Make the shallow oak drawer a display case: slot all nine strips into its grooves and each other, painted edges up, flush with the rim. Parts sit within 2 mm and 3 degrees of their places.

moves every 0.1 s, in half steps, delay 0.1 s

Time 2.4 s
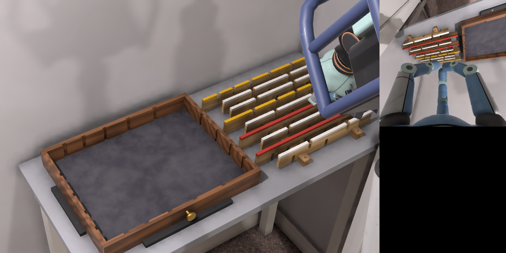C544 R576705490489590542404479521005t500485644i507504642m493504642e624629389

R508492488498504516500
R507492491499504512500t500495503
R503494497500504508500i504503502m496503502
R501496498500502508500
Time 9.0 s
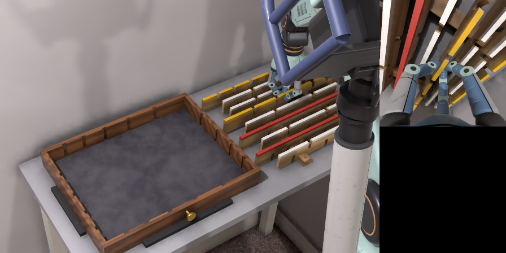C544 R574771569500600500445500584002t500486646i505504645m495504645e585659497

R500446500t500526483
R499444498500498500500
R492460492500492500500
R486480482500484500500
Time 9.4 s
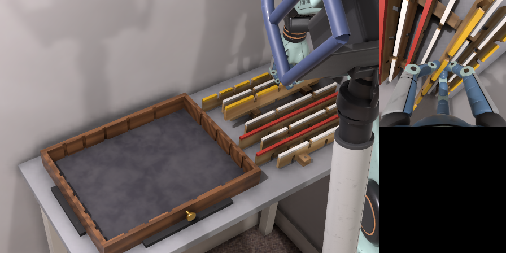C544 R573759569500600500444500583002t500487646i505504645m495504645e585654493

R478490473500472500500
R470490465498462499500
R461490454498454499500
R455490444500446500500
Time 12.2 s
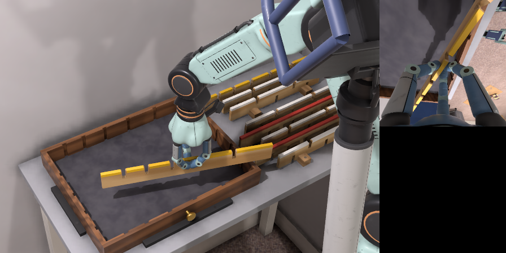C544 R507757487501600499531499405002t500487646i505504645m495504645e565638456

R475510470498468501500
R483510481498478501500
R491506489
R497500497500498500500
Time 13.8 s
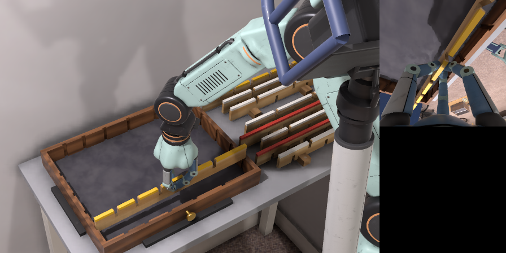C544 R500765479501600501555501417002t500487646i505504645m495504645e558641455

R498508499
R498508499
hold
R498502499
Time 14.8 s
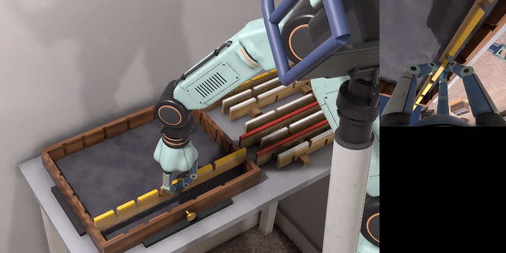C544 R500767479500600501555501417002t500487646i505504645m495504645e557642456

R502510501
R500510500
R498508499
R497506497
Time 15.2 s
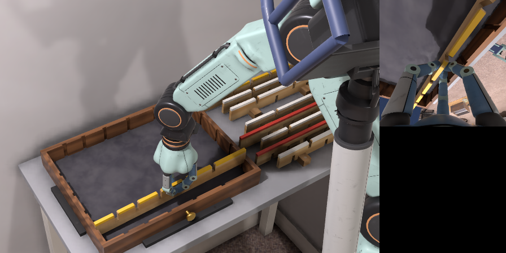C544 R500769479500600501555501417002t500487646i505504645m495504645e556643456

R498508499
R498510499
R500512500t500526483
R500514500
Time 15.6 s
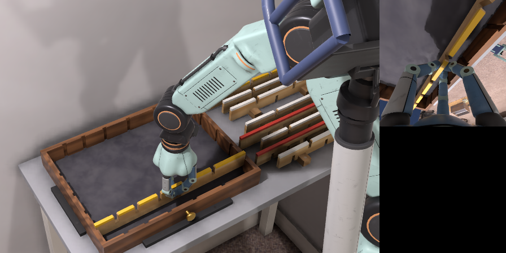C544 R500770479500600501555501417002t500487646i505504645m495504645e555643457

R500516500
R502516501
R502514501
R500510500t500521488i476485480m524485480
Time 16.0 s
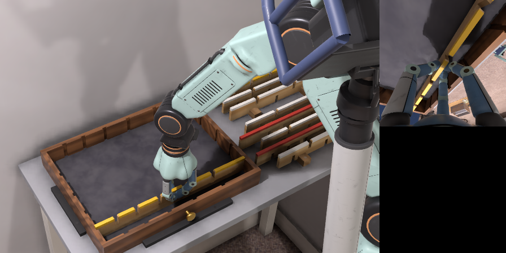C544 R500774479500600501555501417002t500487646i505504645m495504645e553645458

R500506500t500507497i491494495m509494495
Rt500499500i501500500m499500500
Rt500497500i503501500m497501500
Rt500495500i504502500m496502500
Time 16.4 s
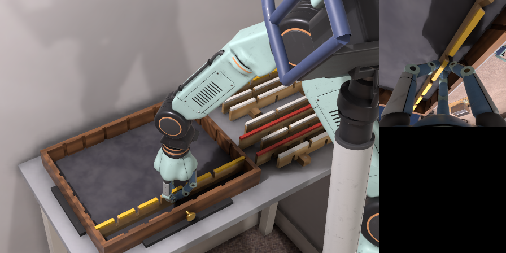C544 R500774479500600501555501417006t500485646i506506646m494506646e553645458

Rt500494500i508503500m492503500
Ri509503500m491503500
R500496500t500501500m494502500
R500488500i503501500
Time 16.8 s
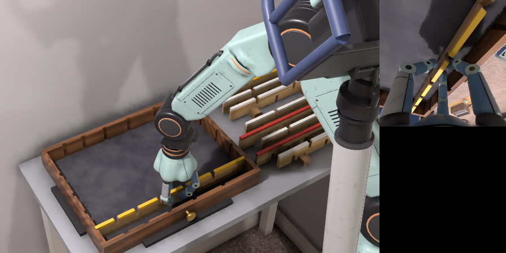C544 R500775479500600501555501417020t500479646i514508646m486508646e553645458

R500476500i501500501m499500501
R500464500
R501454502500502500500
R506452510504508507500
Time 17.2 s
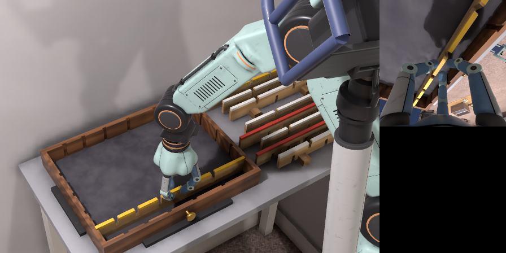C544 R500767479500600501555501416021t500482646i516509647m484509647e557642456

R511452522508516515500
R517454536510526517500
R520456547509534519500
R525456561507544521500
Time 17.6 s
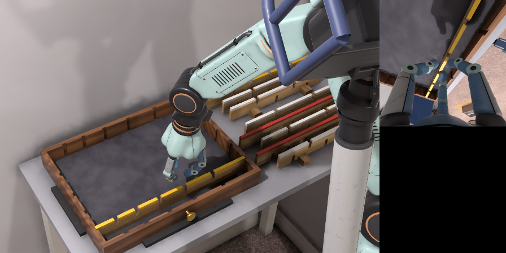C544 R503757487488599509538513408021t500482646i516509647m484509647e568635453

R531458569507550521500
R531460573507552521500
R531464573506554522500
R532470571504554522500
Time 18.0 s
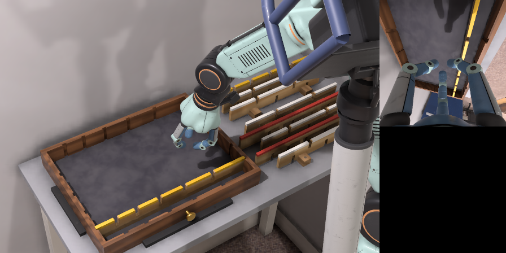C544 R509749501478596518502519402021t500482646i516509647m484509647e576632452

R534474572505552520500
R534478572503552519500
R534480570502552521500
R533484569500550521500
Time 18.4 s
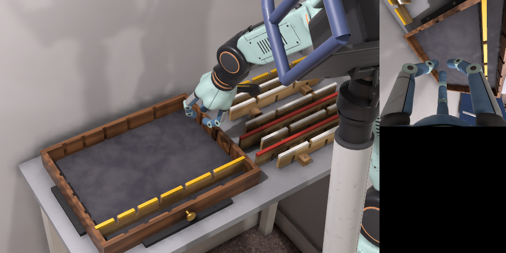C544 R516743517473591530460517410021t500482646i516509647m484509647e581631451

R533488567499550518500
R535492568497550518500
R535492568497550520500
R535496568495550519500
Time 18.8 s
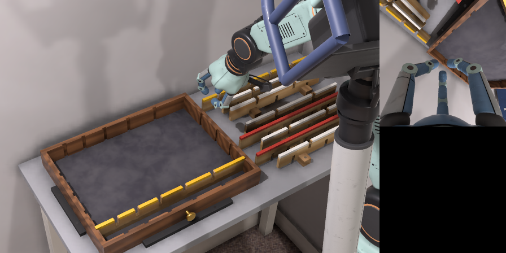C544 R523740533472588538427507432021t500482646i516509647m484509647e583631453

R537500567491550516500
R537502567489550516500
R537504567487550515500
R536506564488550513500
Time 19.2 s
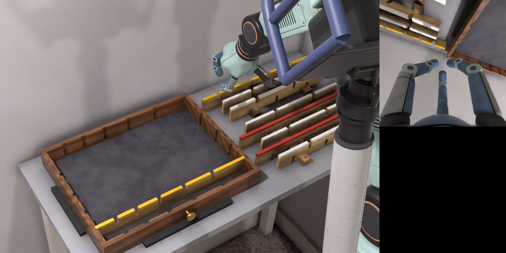C544 R532740549477588542406490468021t500482646i516509647m484509647e581634461

R536512564486550513500
R536514564484550512500
R539516563482550512500
R540520563480552511500
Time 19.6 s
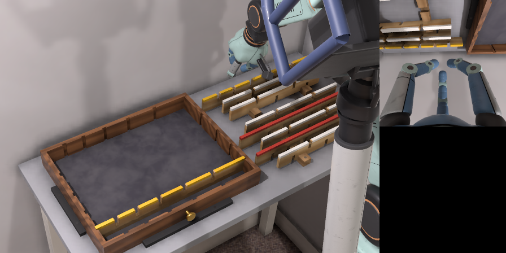C544 R539743561483591539402480502021t500482646i516509647m484509647e580638469

R540524563479552509500
R539528563478552506500
R539532561478552506500
R541538561476552504500
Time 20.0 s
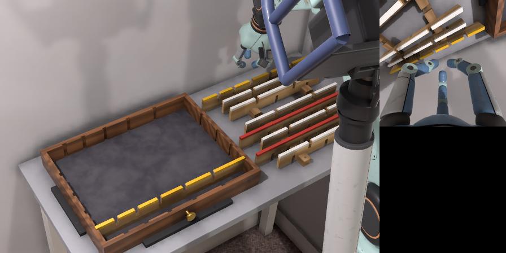C544 R549750577491596526415479549021t500482646i516509647m484509647e579650486

R540542559476552504500
R535544551477548500500
R529542544478538498500
R522546533476528495500
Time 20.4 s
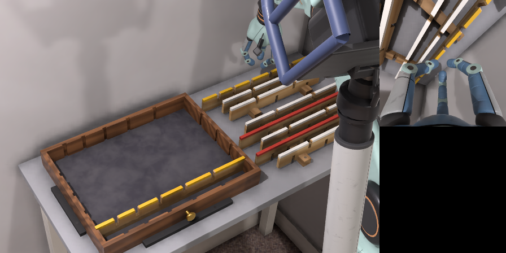C544 R557758586497599512435489576021t500482646i516509647m484509647e579662498

R514544523480520497500
R509528513488510497500
hold
R498500499500500500500
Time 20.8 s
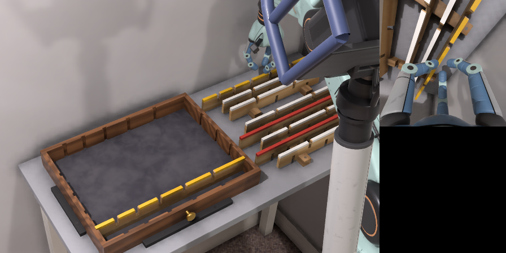C544 R560765590500600500445501584021t500482646i516509647m484509647e579679509

R498500499
R500504500
R500520500
R499536502
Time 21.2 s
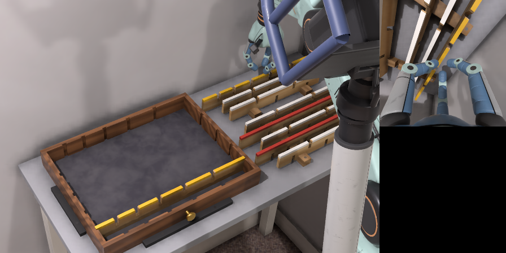C544 R560767590500600500445500584021t500482646i516509647m484509647e579679509

R499538502
R500530500t500504501i495498500m505497500
R500516500
R500510500t500505500i495497500m505497500
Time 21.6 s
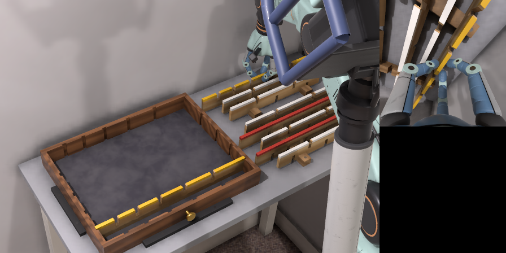C544 R560773590500600500445500584017t500484647i514508647m486508647e579682510

Rt500501499i495497499m505497499
Ri495497499m505497499
Ri500499499m505497499
Ri501500500m505497500
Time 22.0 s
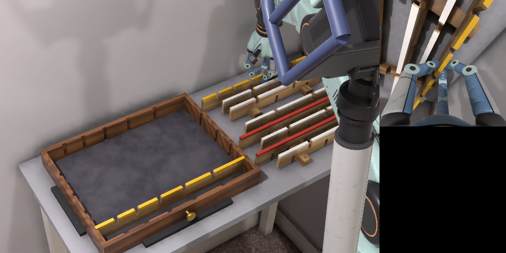C544 R560774591500600500445500584009t500484647i509506647m491506647e579682511

Rm505497500
Rt500506497i493496496m507495495
Rt500517492i480488487m519488485
Rt500526484i470483475m528482472
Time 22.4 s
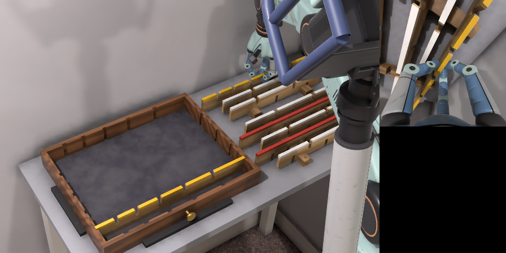C544 R560774590500600500445500584004t500485646i507504645m496504646e579682511

R500498500t500528482i470482473m529482471
R500490500m529482471
R498478499t500527483
R498464499
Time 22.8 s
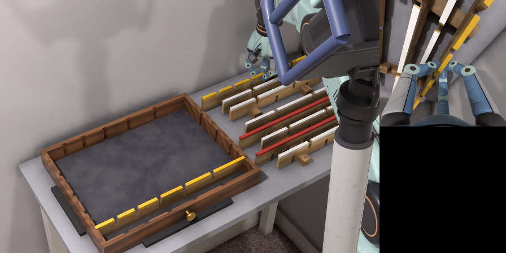C544 R560773590500600500445500584002t500486646i506504644m496504645e579682510

R500452500
R502446501
R498444499
R489458489
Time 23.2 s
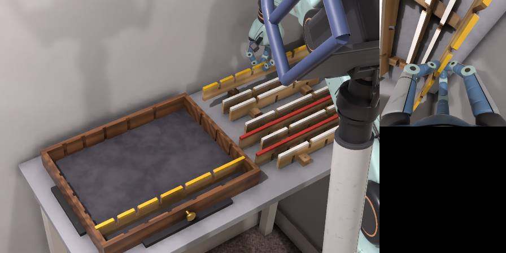C544 R559761590500600500445500584002t500486646i506504644m496504645e579677508

R476478473
R464486459
R453486445
R436486430
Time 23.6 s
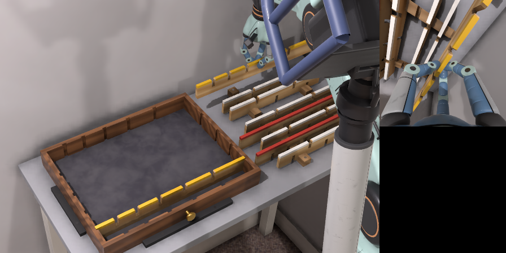C544 R552757582500600500445500584002t500486646i506504644m496504645e576668502

R427488419
R424490416
R422492414
R423494412
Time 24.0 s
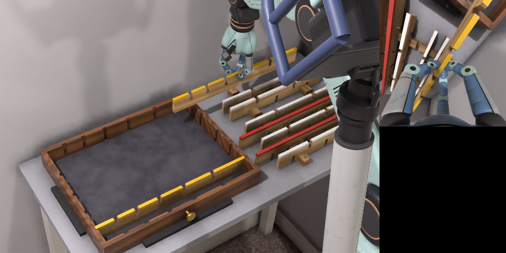C544 R537755566500600500445500584002t500486646i506504644m496504645e571660494

R424496414
R422498414
R422500414
R422502414
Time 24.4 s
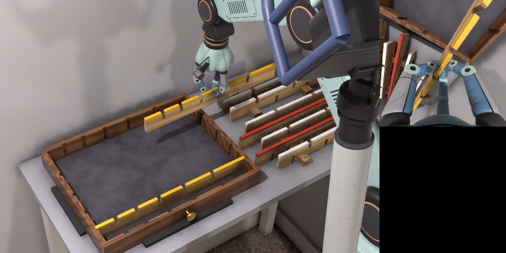C544 R521754547500600501445500584002t500486646i506504644m496504645e566653483

R424502416
R424504416
R424506414499500502500
R424510414
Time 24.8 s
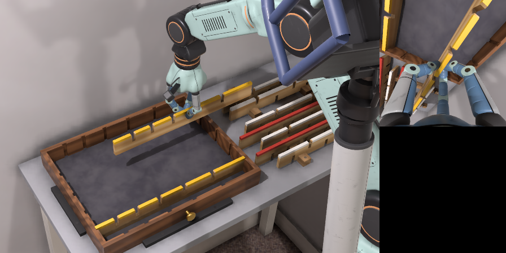C544 R502755525500600501445500584002t500486646i506504644m496504645e558650473

R426512417
R433514427
R444512439
R460512456
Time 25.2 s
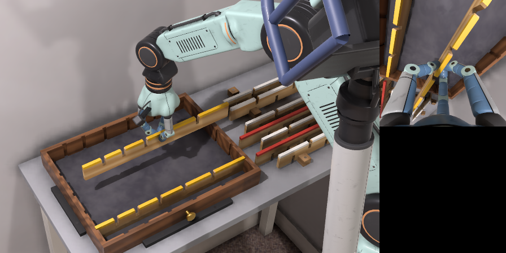C544 R487758509500600501445499584002t500486646i506504644m496504645e551652468

R473512470
R486508484
hold
hold
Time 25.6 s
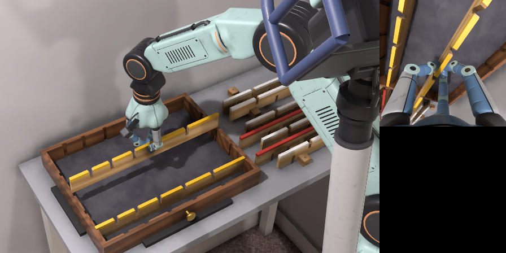C544 R483760505500600500445500584002t500486646i506504644m496504645e548653466

hold
R504506501
R505512504500502500500
R503514503
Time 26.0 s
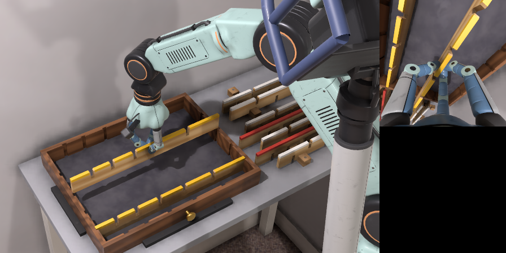C544 R484761505500600500446500584002t500486646i506504644m496504645e548653467

R502514501
R502514501
R500512500
R497508497
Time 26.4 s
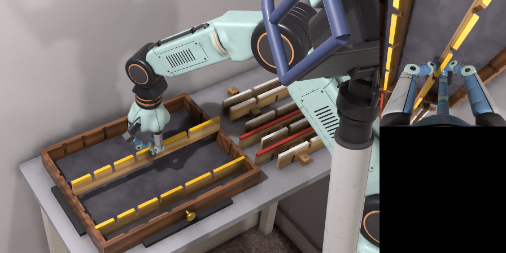C544 R484764505500600500446500584002t500486646i506504644m496504645e548654467

R495504496
R497504497
R498506499
R498508499
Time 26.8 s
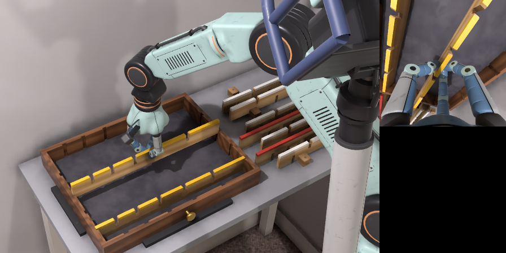C544 R484765505500600500446500584002t500486646i506504644m496504645e547655468

R498508499
hold
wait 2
R502502501
R503502503
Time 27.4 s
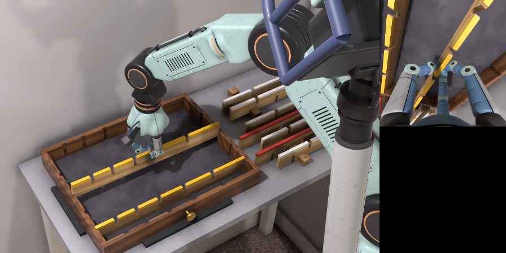C544 R484766505500600500446500584002t500486646i506504644m496504645e547655468

R503506503
R502508501
R500512500
R500512500
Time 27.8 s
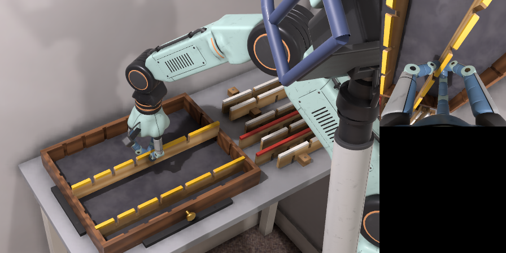C544 R484767505500600500446500584002t500486646i506504644m496504645e546655468

R498508499
R497504497
R496506499
R498510499
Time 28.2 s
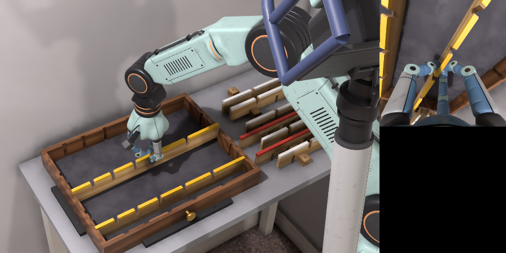C544 R484770505500600500446500584002t500486646i506504644m496504645e545657468

R498512499
R500514500
R500516500
R500518500
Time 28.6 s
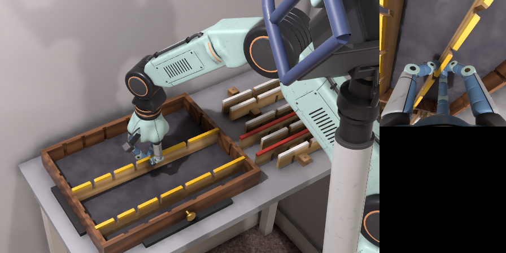C544 R484772505500600500446500584002t500486646i506504644m496504645e545657469

R500514500
R500508500t500521488i477486482m523485480
Rt500507497i492495495m509495495
R500506500t500499500i501500500m499500500
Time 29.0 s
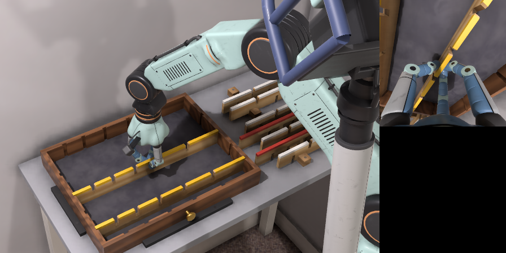C544 R484774505499600500446499584002t500486646i506504644m496504645e544658469

Rt500497500i503501500m497501500
Rt500496500i504502500m496502500
hold
Rt500498500m498501500
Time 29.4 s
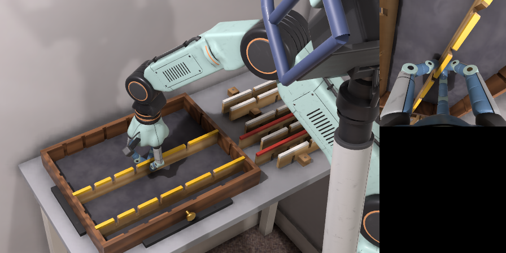C544 R484775505500600500446500584011t500482646i510506645m492506646e544659470

Rt500501500
R500498500t500503500
R500488500
R500476500
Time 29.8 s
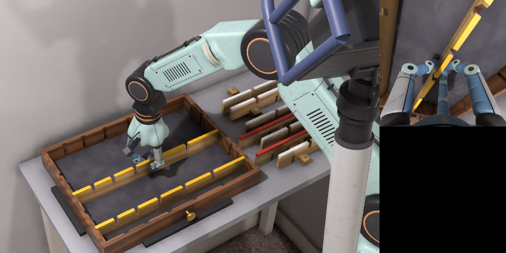C544 R484774505500600500446500584011t500483646i511507645m491507646e544659470

R500462500
R502454501501500502500
R515446506507500510500i502501500m498501500
R532444511514500518500t500499500i503502501m494502500
